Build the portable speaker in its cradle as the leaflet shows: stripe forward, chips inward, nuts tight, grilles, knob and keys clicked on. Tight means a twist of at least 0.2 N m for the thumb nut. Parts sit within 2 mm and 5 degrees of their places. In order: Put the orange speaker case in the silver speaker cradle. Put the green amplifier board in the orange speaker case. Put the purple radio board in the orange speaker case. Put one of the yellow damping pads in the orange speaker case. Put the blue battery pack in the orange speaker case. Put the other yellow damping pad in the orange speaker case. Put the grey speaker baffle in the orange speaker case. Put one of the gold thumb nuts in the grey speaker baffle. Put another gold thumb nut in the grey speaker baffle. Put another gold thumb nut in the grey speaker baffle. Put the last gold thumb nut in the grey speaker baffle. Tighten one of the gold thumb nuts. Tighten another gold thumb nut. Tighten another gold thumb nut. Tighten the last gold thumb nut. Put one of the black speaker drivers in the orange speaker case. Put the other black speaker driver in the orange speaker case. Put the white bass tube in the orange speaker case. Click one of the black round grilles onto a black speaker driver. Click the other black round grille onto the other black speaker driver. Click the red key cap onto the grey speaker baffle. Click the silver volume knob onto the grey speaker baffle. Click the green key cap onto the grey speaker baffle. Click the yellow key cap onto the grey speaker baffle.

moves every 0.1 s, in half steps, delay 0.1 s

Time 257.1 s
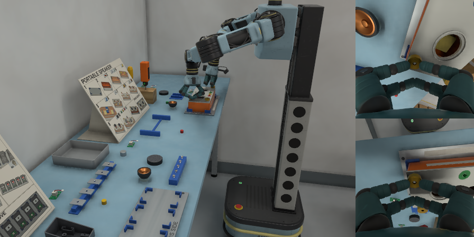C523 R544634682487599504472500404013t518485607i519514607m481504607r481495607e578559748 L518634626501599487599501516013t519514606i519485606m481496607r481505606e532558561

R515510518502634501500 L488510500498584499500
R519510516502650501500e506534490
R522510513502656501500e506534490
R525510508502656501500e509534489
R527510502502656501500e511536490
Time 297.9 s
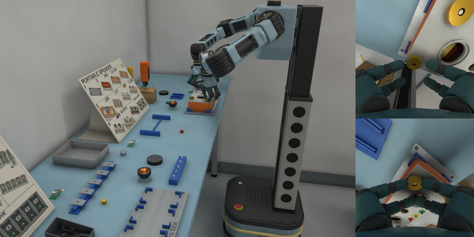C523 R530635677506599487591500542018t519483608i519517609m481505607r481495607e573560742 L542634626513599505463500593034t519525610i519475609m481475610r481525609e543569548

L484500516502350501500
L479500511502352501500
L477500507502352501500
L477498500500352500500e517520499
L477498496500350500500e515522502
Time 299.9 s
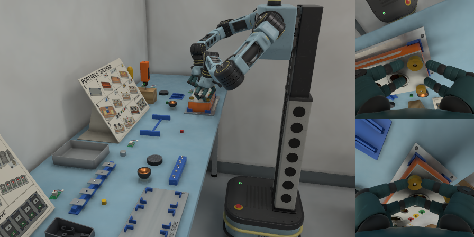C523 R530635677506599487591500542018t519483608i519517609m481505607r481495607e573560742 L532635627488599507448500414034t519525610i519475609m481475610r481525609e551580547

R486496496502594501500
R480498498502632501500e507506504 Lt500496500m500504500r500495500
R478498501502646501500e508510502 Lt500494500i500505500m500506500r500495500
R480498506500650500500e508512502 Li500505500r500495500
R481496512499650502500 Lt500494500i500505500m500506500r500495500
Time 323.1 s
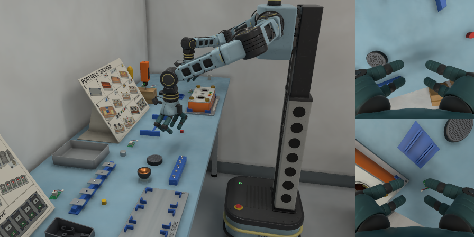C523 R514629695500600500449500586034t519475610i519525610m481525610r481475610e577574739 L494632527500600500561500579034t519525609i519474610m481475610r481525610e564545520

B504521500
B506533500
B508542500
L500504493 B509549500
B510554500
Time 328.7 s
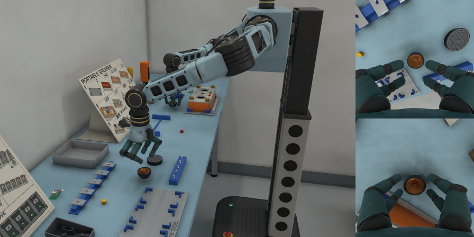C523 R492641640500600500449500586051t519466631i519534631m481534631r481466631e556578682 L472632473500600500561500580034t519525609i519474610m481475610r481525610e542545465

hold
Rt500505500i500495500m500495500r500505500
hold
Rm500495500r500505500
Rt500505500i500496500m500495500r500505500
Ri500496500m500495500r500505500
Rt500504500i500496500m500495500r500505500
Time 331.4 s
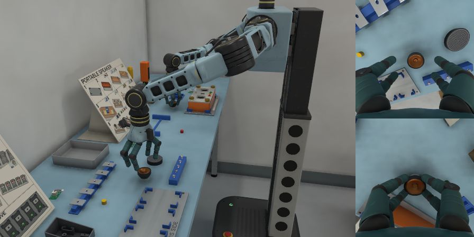C523 R492641640500600500449500586023t519481630i519520630m481522631r481478631e556578682 L472632473500600500561500580084t519552630i519451629m481452629r481548629e542545465

Li500487500m500487500r500513500
hold
Lm500497500r500503500
R503490502 Lt500491499i500510500m500511500r500490500
R503470502 Lt500488499i500513500m500513500r500487500
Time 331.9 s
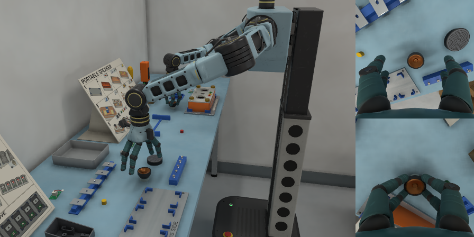C523 R492641640500600500449500586023t519481630i519520630m481522631r481478631e556578682 L472632473500600500561500580112t519566632i519434631m481434631r481566631e542545465

R509442505 Lt500489499i500512500
R524410514 Lt500489500i500511500m500511500r500489500
R542390527t500510497i500483494m500479493r500520493 Lt500487500i500512500m500512500r500489500
R564386541t500512496i500481493m500477491r500522492e539456563 Lt500487500i500512500m500512500r500488500
R585402556t500514495i500478491m500474489r500525490 L503502502500496500500t500488500i500511500m500511500r500489500
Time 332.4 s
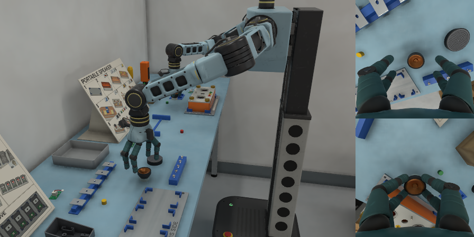C523 R496627643499600500449499586023t519481630i519520630m481522631r481478631e558574687 L472632473500600500561500580077t519546631i519453631m481453631r481547631e542545465

R606432568i500477491m500473489r500526490 L506516501500484500500t500495500i500511500m500511500r500489500
R620462577 L509530501500476500500t500495500i500505500m500505500r500495500
R626484581r500526489 L509536501500478500500t500496500i500505500m500505500r500495500
R630494583 L506538501500484500500t500497500i500504500m500504500r500496500
R632498584 L504534500t500490499i500515498m500515498r500485498
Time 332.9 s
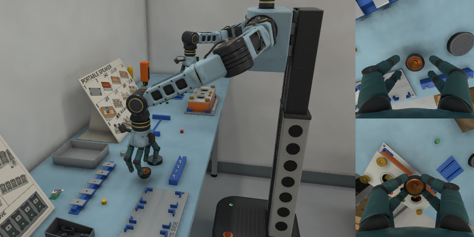C523 R517616657498600500449499586022t519481630i519520630m481522631r481478631e576565702 L473637473500600500552499586056t519535631i519463631m481464631r481536631e541546466

R623508579 L503526499t500498500i500503500m500503500r500497500
R602526564 L502516501t500501500i500499500m500498500r500501500
R574538544 L502508501499500502500
R543530526 Lm500496500
hold
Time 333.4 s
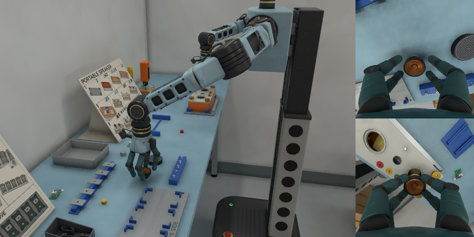C523 R537620670499600500449499586022t519481630i519519630m481522631r481478631e599549710 L474641473500600500549500587050t519534631i519467631m481467631r481533631e540548467

hold
hold
hold
R493512496 Lt500495500i500505500m500505500r500495500
R483522490
R484520488 Lt500495500i500505500m500505500r500495500
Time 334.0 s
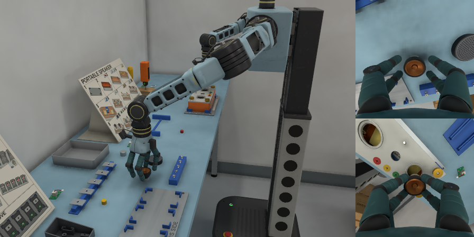C523 R538622671500600500449500586022t519481630i519519630m481522631r481478631e601547710 L474642473500600500549500587050t519533631i519467631m481466631r481533631e540548467

R491514492 Lt500495500i500505500m500505500r500495500
R499512497 Lt500495500i500505500m500505500r500495500
R503516499 Lt500495500i500505500m500505500r500495500
R503522499 Lt500495500i500505500m500505500r500495500
R502524501 Lt500495500i500505500m500505500r500495500
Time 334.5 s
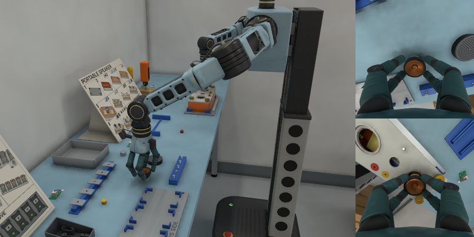C523 R536625669500600500449500586022t519481630i519519630m481522631r481478631e598552710 L473642473500600500549500587035t519525631i519474631m481474631r481526631e540548467

R502524501 Lt500495500i500505500m500505500r500495500
R502522501 Lt500498500i500505499m500504499r500495499
R502516501 Lt500492497i500514495m500514495r500485495
Lt500486494i500523490m500524490r500476490
Lt500484493i500526489m500526489r500473488
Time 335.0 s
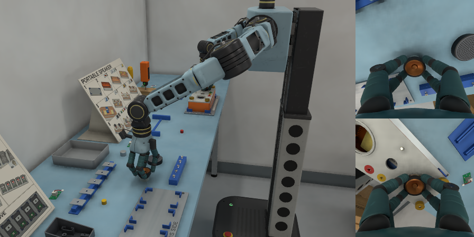C523 R536630669500600500449500586022t519481630i519519630m481521631r481478631e598554709 L474641473500600500549500587027t519521631i519478631m481477631r481523631e540548467

Lt500485494i500524490
L502496501
Lt499487495i500524490r500475490
hold
Rt499510497i501483494m501480493r501520493 L502494501
Rt500504499i500494498m500493498r500507498 L503476502
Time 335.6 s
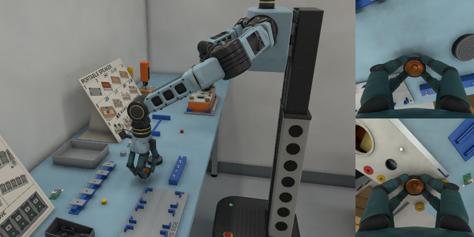C523 R536630669500600500449500586022t519481630i519519630m481521631r481478631e598554709 L473642473500600500549500587023t519519630i519480630m481479630r481521630e540548467

Rt500499500i500501500m500501500r500499500 L505452508
Rt500497500i500503500m500503500r500497500 L516428528
R503496502t500495500i500505500m500505500r500495500 L530416555
R503474507t499492500i500508500m500507500r500494500 L547428589
R506452518500496500500t499492501i500508501r500495500 L560450613
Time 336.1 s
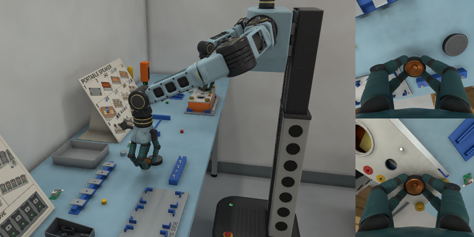C523 R536630669500600500449500586029t520478630i519523630m481525631r481475631e598554709 L475632476500600500549500587023t519519630i519480630m481479630r481521630e544545464

R515454553503484499500t499495501m500503500r500498500 L568470627
R525468594505472496500i500502501 L569480633
R532486625508462495500 L573484635
R536492638508458495500i500499500m500499500 L572484637
R537496644508458495500 L574484638
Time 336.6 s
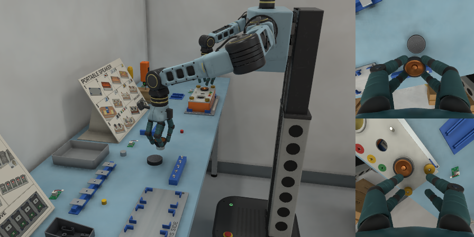C523 R539624681501600502439499579043t519470631i519530631m481530631r481471631e604544710 L487625500499600499549501587023t519519630i519480630m481479630r481521630e548543463

R537498644509458493500 L572484637
R537498644509456493500 L573484635e447508526
R537500644509456493500 L573484635e433506537
R538506642508456491500 L573484635e426512546
R538516635508460491500 L572484632e417516560
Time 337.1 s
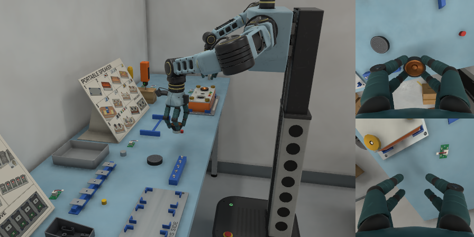C523 R546624710503600508418498557043t519470631i519529631m481529631r481471631e611532709 L501622528499600499549501587023t519519630i519480630m481479630r481520630e540545466

R530534609507466492500 L572484632e412520573
R523548579505476496500 L572484632e408522587
R513542545504486498500 L572484632e408522603
L572484632
L572484632503498499500
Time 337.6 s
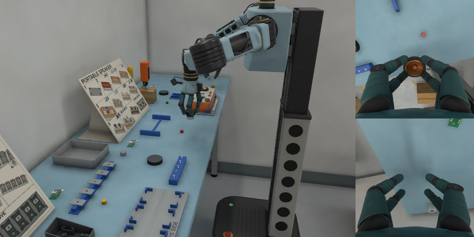C523 R551630731506599512408501539043t518470631i519529631m481529631r481471631e610534709 L515619555500600499549501587023t519519630i519480630m481479630r481520630e522549481

L572484629
L564486615
L554488596
L536492561
R502498497 L519496530
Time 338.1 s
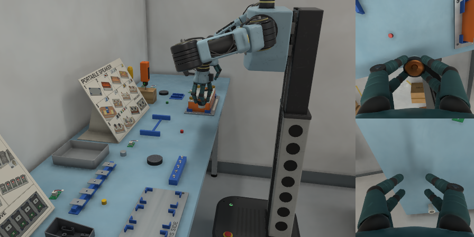C523 R551632732506599513407501538043t518470631i519529631m481529631r481471631e610534709 L528616580500600499549501587023t519519630i519480630m481479630r481520630e509554507

hold
hold
hold
L501498498
hold
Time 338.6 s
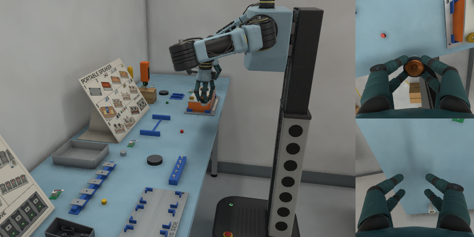C523 R551632732506599513407501538043t518470631i519529631m481529631r481471631e610534709 L530616584500600500549500587023t519519630i519480630m481479630r481520630e508554511

hold
R500496496 L500500496
hold
L500500496
Lt499487496i501524490m501524490r501476490
hold
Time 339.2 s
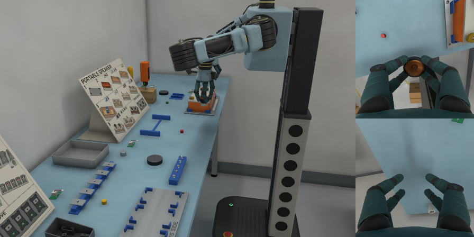C523 R551631732506599513407501538043t518470631i519529631m481529631r481471631e610534709 L530616584500600500549500587023t519519630i519480630m481479630r481520630e508554511

L502498497i501524490m501524490r501476490
Li501524490m501524490r501476490
Li501524490m501524490r501476490 B501497500
Li501524490m501524490r501476490 B502489500
Li501524490m501524490r501476490 B504478500
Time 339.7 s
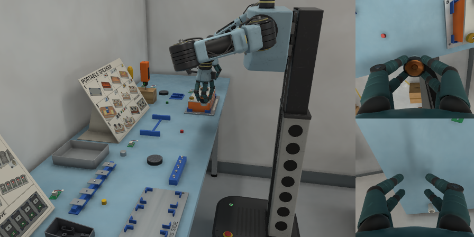C523 R551631733506599513407500538043t518470631i519529631m481529631r481471631e610534710 L530616585500600500549500587023t519519630i519480630m481479630r481520630e508554511

Li501524490m501524490r501476490 B506467500
Li501524490m501524490r501476490 B508457499
Li501524490m501524490r501476490 B510450499
Li501524490m501524490r501476490 B510447499
Li502524490m502524490r502476490 B510447500
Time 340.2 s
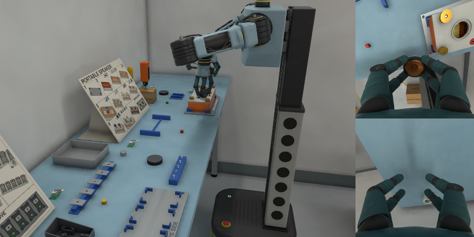C523 R552631755506599513407501538043t518470631i519529631m481529631r481471631e611535729 L530616607500600500549500587023t519519630i519480630m481479630r481520630e508554531

Li502524490m502524490r502476490 B510448500
L501498494500500500500i502524490m502524490r502476490 B509452499
L500500496i502524490m502524490r502476490 B508460499
Li502524490m502524490r502476490 B506470500
Li502524490m502524490r502476490 B504480500
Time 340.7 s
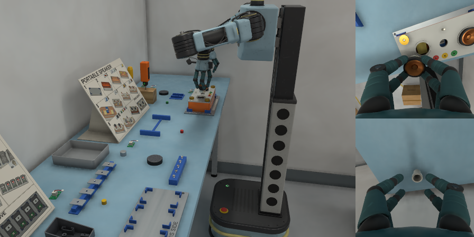C523 R553632781506599512408501538043t518470631i519529631m481529631r481471631e611534756 L531616633500600500549500587023t519519630i519480630m481479630r481520630e508554558

Li502524490m502524490r502476490
Li502524490m502524490r502476490
Li502524490m502524490r502476490
Li502524490m502524490r502476490
Li502524490m502524490r502476490
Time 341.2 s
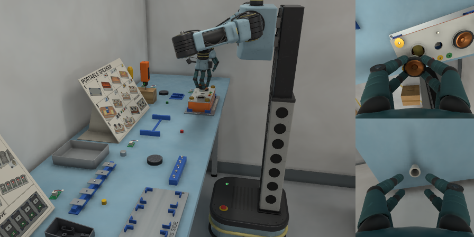C523 R553631783506599513407500538043t518470631i519529631m481529631r481471631e612534761 L531616635500600500549500587023t519519630i519480630m481479630r481520630e509554563

Li502524490m502524490r502476490
Li502524490m502524490r502476490
Li502524490m502524490r502476490
Li502524490m502524490r502476490
Li502524490m502524490r502476490
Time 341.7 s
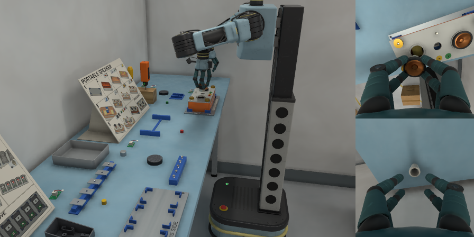C523 R553631784506599513408501538043t518470631i519529631m481529631r481471631e612534761 L531616636500600500549500587023t519519630i519480630m481479630r481520630e508554563

Li502524490m502524490r502476490
Li502524490m502524490r502476490
Li502524490m502524490r502476490
Li502524490m502524490r502476490
R501504498500492500500t500501500 L503512499i502524490m502524490r502476490
R501514503500476500500 L506534501500502500500i502524490m502524490r502476490
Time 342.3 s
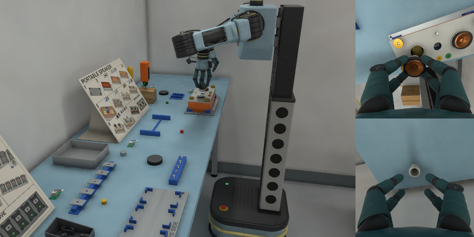C523 R553631784506599513408501538043t518470631i519529631m481529631r481471631e611534761 L531616636500600500549500587023t519519630i519480630m481479630r481520630e508554563

R500526507500462500500 L506542501i502524490m502524490r502476490
R499536509502458501500 L504530500i502524490m502524490r502476490
R500538507502464501500 Li502524490m502524490r502476490
R501538503 L503504499502500501500i502524490m502524490r502476490
R503528499 Li502524490m502524490r502476490
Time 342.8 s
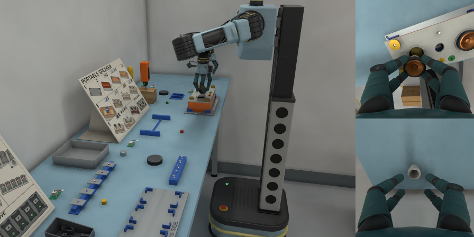C523 R552637785503599514402500517042t519471631i519529631m481529631r481471631e610537761 L531622637500600500550500587023t519519630i519480630m481479630r481520630e509557564

R501516498500496500500 Li502524490m502524490r502476490
Li502524490m502524490r502476490
Li503524490m503524490r503476490
Li503524490m503524490r503476490
Li503524490m503524490r503476490
Rt500505500i500494500m500495500r500505500 Li503524490m503524490r503476490
R501498494 Lt498487496i503524490m503524490r503476490
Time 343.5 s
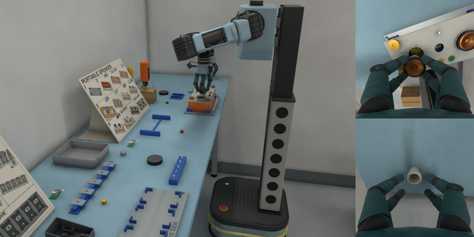C523 R552641786502599514401501513042t519471631i519529631m481529631r481471631e609539762 L531622637500600500550500587023t519519630i519480630m481479630r481520630e509557564

Rt500505500i500494500m500495500r500505500 Li503524490m503524490r503476490
R502498492t500505500i500494500m500495500r500505500 Li503524490m503524490r503476490
R501498494t500505500i500494500m500495500r500505500 Li503524490m503524490r503476490
Rt500505500i500494500m500495500r500505500 Li503524489m503524489r503476489
Rt500501500i500499500m500495500r500505500 Li503524489m503524489r503476489
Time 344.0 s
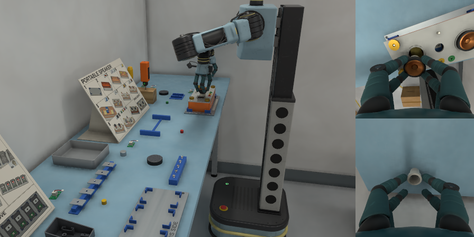C523 R552641785502599514401500513026t519479631i519521631m481522631r481478631e609539762 L531622637500600500550500587023t519520630i519480630m481479630r481520630e509557564

Rm500495500r500505500 Li503524490m503524490r503476490
Rm500495500r500505500 Li503524489m503524490r503476489
Rm500495500r500505500 Li503524489m503523490r503476489
Rm500495500r500505500 Li503524490m503523490r503476490
Rm500495500r500505500 Li503524490m503523490r503476490
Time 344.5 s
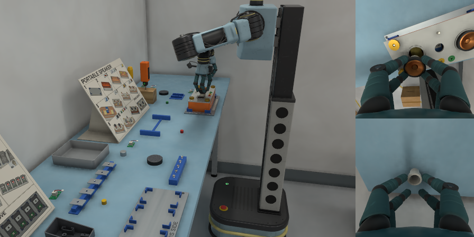C523 R552641785502599514401500513026t519479632i519521632m481515631r481485631e609539762 L531622637500600500550500587023t519520630i519480630m481480630r481521630e509557564

Rm500495500r500505500 Li503524490m503523490r503476490
Rm500495500r500505500 Li503524489m503523490r503476489
Rm500495500r500505500 Li503524489m503523490r503476489
Rm500495500r500505500 Li503524490m503523490r503476490
Rt500503499i500496499m500498499r500502499 Li503524490m503523490r503476490
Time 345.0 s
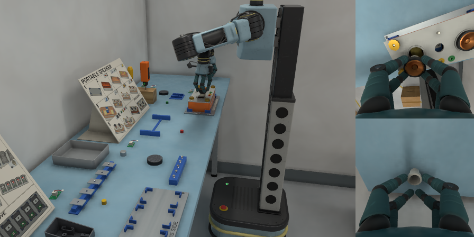C523 R552641785502599514401500513026t519479632i519521632m481508631r481491631e609539762 L531622637500600500550500587023t519520630i519480630m481480630r481521630e509557564

Rt500506498i500491497m500495497r500505497 Li503524490m503523490r503476490
Rt500505499i500493498m500496498r500504498 Li503524490m503523490r503476490
Ri500492498m500496498r500504498 Li503524490m503523490r503476490
Li503524490m503523490r503476489
Rm500496498r500504498 Li503524490m503523490r503476489
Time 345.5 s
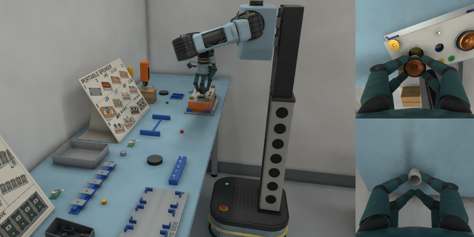C523 R552641785502599514401500513024t519480631i519520631m481506631r481493631e609539762 L531622637500600500550500587023t519520630i519480630m481480630r481521630e509557564

Rt500505498 Li503524490m503523490r503476490
Rm500495498r500505498 L500500500i503524490m503523490r503476490
Ri500492498 L494510506i503524490m503523490r503476489
L487518513i503524490m503523490r503476489
Rt500505499i500491497 L488518512i503524490m503523490r503476489
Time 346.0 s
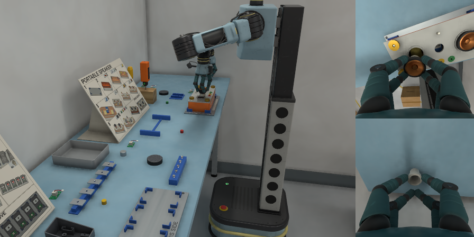C523 R552641785502599514401500513023t519481631i519520632m481506630r481493630e609539762 L531622637500600500550500587023t519520630i519480630m481480630r481521630e509557564

Li503524490m503523490r503476489
Rm500494498r500506498 L499512502i503524490m503523490r503476489
Ri500491497 L501516498i503524490m503523490r503476489
Rt500506498m500494497r500506497 L501522498i503524490m503523490r503476489
L501524498i503524490m503523490r503476489
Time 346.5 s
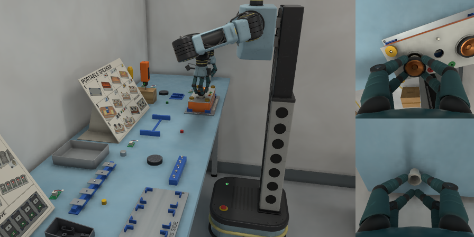C523 R552641785502599514401500513023t519480631i519520631m481506631r481494631e609539762 L530626639500600500550500587023t519520630i519480630m481480630r481521630e509559566

Ri500490497r500507497 L501524498i503524490m503523490r503476489
Rm500493497 L501522498t499486495i503524490m503523490r503476489
L501516498i503524490m503523490r503476489
Ri500489497r500507497 Li503524490m503523490r503476489
Li503524490m503523490r503476489
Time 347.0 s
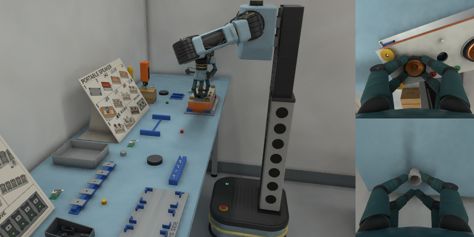C523 R552641785502599514401500513023t519481631i519520631m481506630r481494630e609539762 L529630639500600500550500587023t519520630i519480630m481480630r481521630e510561566

Rt500507498 L502500497i503524490m503523490r503476490
Ri500489496m500492496r500508496 Li503524490m503523490r503476490
Li503524490m503523490r503476490
R501486498i500488496 Lt499493498i502512496m502512496r502487496
R502466497 Lt499500500i500499500m500499500r500500499
R498436487500498500500t500508498m500491496r500509496 Lt500502500i500498500m500498500r500502500
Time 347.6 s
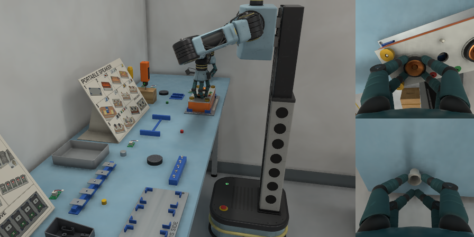C523 R552640785502599514401500513022t519481631i519519631m481506630r481494630e609539762 L529631639500600500550500587024t519520630i519480630m481479630r481521630e510561566

R495406469500494500500i500488496 Lt500504500i500496500m500496500r500504500
R490388447499488502500i500487496 L500486496t500507500i500494500m500494500r500506500
R485386423497482501500 L498462492t500508500i500493500m500493500r500507500
R481406400498476499500 L491448469500498500500
R477436379498470499500 L477454433500494500500t500502501m500498501r500502501
